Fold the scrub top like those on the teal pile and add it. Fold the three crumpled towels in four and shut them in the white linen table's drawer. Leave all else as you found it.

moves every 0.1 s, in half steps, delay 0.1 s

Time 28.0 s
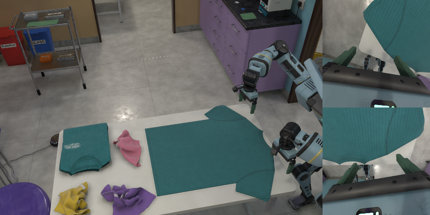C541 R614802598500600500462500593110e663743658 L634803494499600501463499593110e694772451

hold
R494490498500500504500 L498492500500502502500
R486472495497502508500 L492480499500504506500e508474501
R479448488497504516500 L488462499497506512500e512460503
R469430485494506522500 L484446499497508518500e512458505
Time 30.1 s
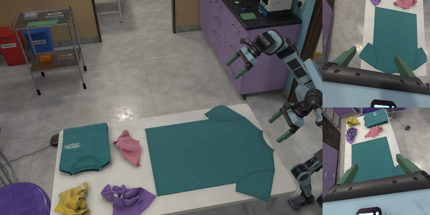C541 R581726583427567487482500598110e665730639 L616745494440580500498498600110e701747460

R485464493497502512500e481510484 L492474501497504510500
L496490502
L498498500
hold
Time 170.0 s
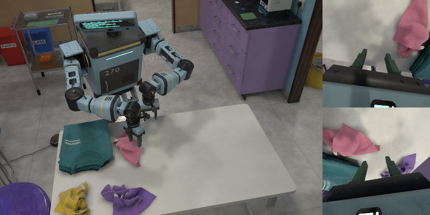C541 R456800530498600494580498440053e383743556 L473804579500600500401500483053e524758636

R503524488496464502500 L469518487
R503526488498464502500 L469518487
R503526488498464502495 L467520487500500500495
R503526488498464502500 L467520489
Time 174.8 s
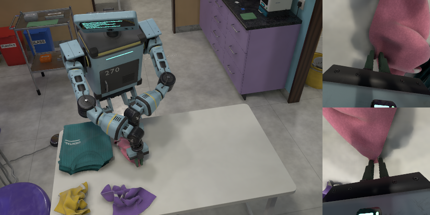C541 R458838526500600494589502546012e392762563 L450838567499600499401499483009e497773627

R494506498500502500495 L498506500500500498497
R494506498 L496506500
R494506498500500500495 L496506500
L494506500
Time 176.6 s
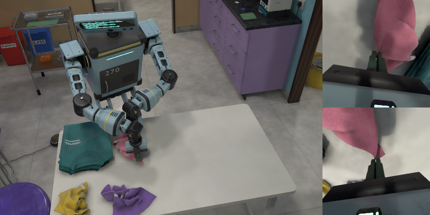C541 R458826525501600495599500512003e388756560 L450826568500600499401500483004e500768626

R500476500500536496500 L511476507500508500500
R500478500498536496500 L512478505500508500500
R500480500498536496500 L512480505500508500500
R502482498498538496500 L512480505500510500500
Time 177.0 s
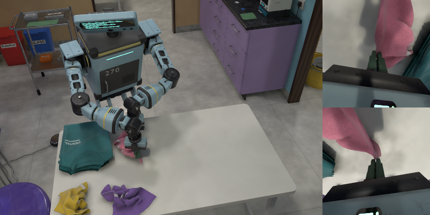C541 R458821525502600494599498489002e387753559 L452821569500600500401500488004e503765626

R502482498498538496500 L512482505500510500500
R500480500498536496500 L512482505502510500500
R500480500498536496500 L511480507502510500500
R500482498500536496500 L514480505500510500500
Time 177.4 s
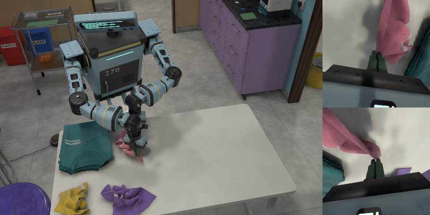C541 R458817525503600492592494462002e385752558 L454817570500600500400500495004e506763627

R500482498500536496500e498486498 L514480505500510500500
R500480498498536496500 L512480505500508500500
R500478498498536498500 L511480507500508500500
R500480498498536498500 L511482507502510500500
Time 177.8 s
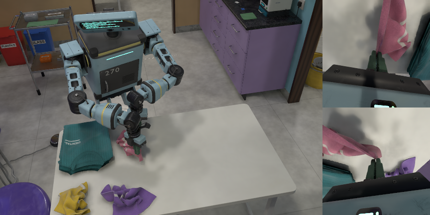C541 R458812525503600491577491436002e384749557 L457812571500600499400500502004e509761627

R500480498498538496500 L511482507502510500500
R498480496498538496500 L511482507502510500500
R498480496496538496500 L511480507502510500500
R500478494496536496500 L511480509502510500500
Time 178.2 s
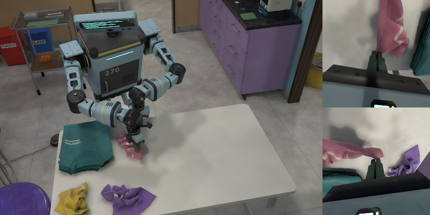C541 R458808525503599490559490420003e384748557 L460808572500600499400500508004e512759628

R500478494496536496500 L511482509502510500500
R499480492496536498500 L511482509502510500500
R499484492496532498500 L509486511504508498500
R499486492498524498500 L507490511504506498500
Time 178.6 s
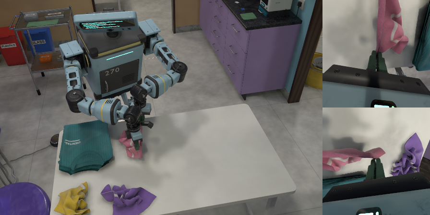C541 R458804525503599488534488407003e383747557 L462803573500600498401500516004e515757629

hold
R497498490496506500500
hold
R497500490
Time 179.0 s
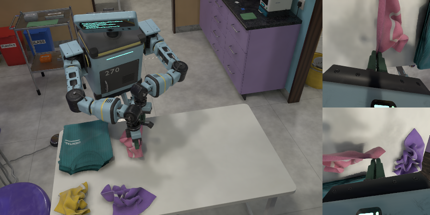C541 R458802525502599488526488404003e384746557 L463802573500600499402501517004e516756629

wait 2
R496494496502506498500 L500498504
R498488502508512497500e498490500 L500492500502500496500
R497484508514520495500 L502484496503500492500
R499480514519524493500 L507480493501502490500
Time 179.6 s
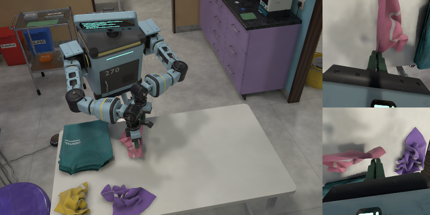C541 R458802526503599490524490403003e383745557 L463801573501600499402501517004e515755629

R499478512515530491500 L510478495501506492500
R499476510507534491500 L512478499498508494500e506476498
R499478510503534492500 L516478501496510494500
R499478510501534492500 L516478501496512494500
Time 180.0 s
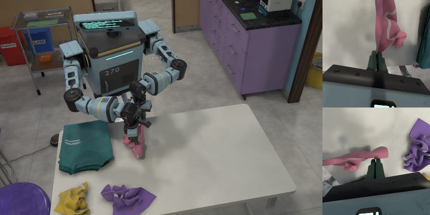C541 R458797529508600500501500400002e381745556 L465796572507600498402507521004e514751628

R499478508501536492500 L516478501498512494500
R500478506503536492500 L516478499498510494500
R500478506503536492500 L516478501498510494500
R499476508503536492500e482488497 L516476501498512494500
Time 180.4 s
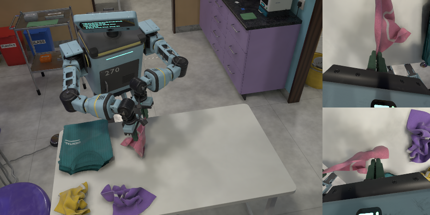C541 R458792531513599498475501403002e377744555 L469792572511599496405512528004e516747628

R501476508501536492500 L516476501496512494500e510476503
R499476508501536492500 L516478501496510494500e510470505
R499480508503534492500 L516478501498510494500e510468505
R500478506503534492500 L514478501498512494500e510468505
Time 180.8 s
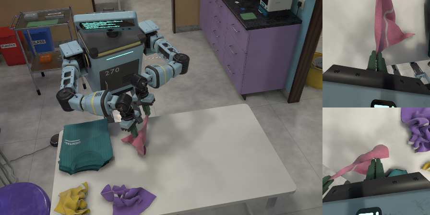C541 R457787533518598495451505413002e373742555 L472787572515599492408517535004e519742629

R498480506503536492500 L514480501498512494500e510476505
R498476506501536492500 L516476501498510494500
R500476506501536492500 L516476501498510494500
R500476506501536492500 L516478501496512494500
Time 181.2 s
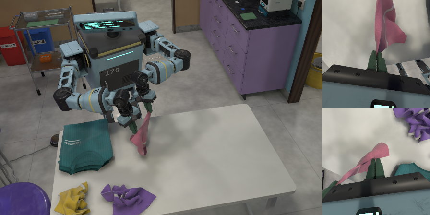C541 R457783534522597493433509426003e370741554 L475782572518598490412521542004e521737630

R498476506500536494500 L516478501496512494500
R498478506502536494500 L516478501498510494500
R498478506503536492500 L516478501499510492500e505476506
R498478504501536492500 L516478501499510492500e507468509
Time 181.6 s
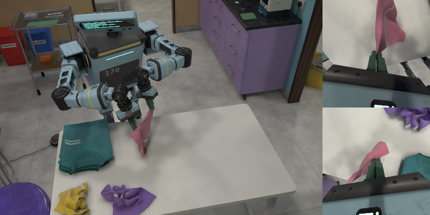C541 R457777536524596488415515449003e368739554 L478777573522596485417526549004e522734632

R498476504501536492500 L516476501498512494500e509468511
R498478506501536492500 L516476503498512494500e511470513
R498474506501536490500 L516476501496512494500e511474513
R497474508501536488500 L516476501495512494500
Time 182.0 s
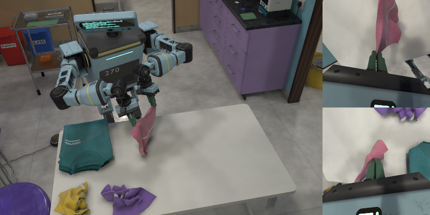C541 R457772538526595483406521472003e367738554 L481772573525595481423531555004e524727634

R497474510501536486500 L514474501495512494500
R501474514501534486500 L512474499495512494500
R503474514501532486500e494486500 L512474497494512496500
R503474512501532486500 L514474497492512495500
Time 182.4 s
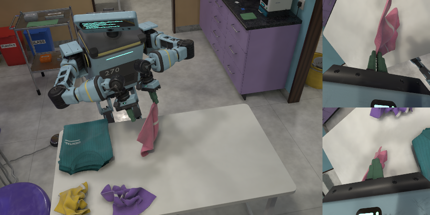C541 R456766540530592476405530498000e365737554 L484767573528593476429537560004e526724637

R501474512501534486500 L514474499492512495500
R501474512501534486500 L512472499493512493500
R499474512501532488500 L512472499495512494500
R499474512501532488500 L512474499495512494500
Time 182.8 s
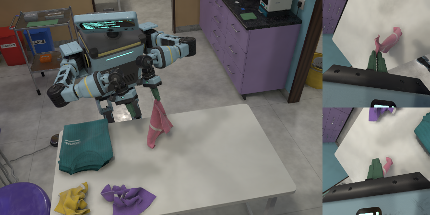C541 R457761543533590470410539518000e365734554 L487762573528591469435542564004e529721640

R501474514501534486500 L514476499494512496500
R501474514501534486500 L512474499494512496500
R501474512501532486500 L514472497492512495500
R499474512501532486500 L512474497493512493500
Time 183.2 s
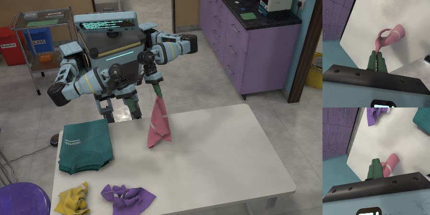C541 R456755546533586462423548542000e366732554 L490755573529588462444548568004e531719643

R499474512501534488500e510482503 L512476499495512494500
R499474512501534488500 L512474499495512494500
R499474514501532486500 L512472499492512495500
R499478514501532486500 L512476499494512496500
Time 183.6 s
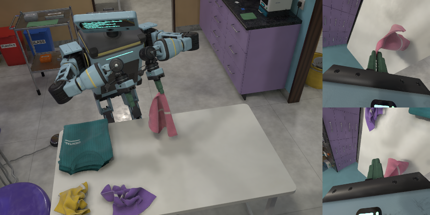C541 R456750548531584456439553558000e368729555 L492750572529585456451553570004e534716646

R499478510501526490500 L510478499494510496500
R500484506500520494500 L506486500496508496500
R500492502500510496500 L504494500
hold
